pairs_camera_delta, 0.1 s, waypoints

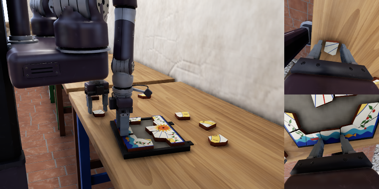R -70 119 948, -3 96 29, 29 29 -91, 55. L -195 65 1181, -1 96 29, 88 -13 46, 59. Base. Camera 431, 1 -96 -29

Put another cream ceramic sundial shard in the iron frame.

R: position x=+0 y=-1 z=+1 grip=+3 | L: position x=+0 y=-1 z=+0 rotation rx=-0.2 ry=+0.3 rz=+0.0 grip=-31 | base forward=+0 left=+0 turn_left=+0.0
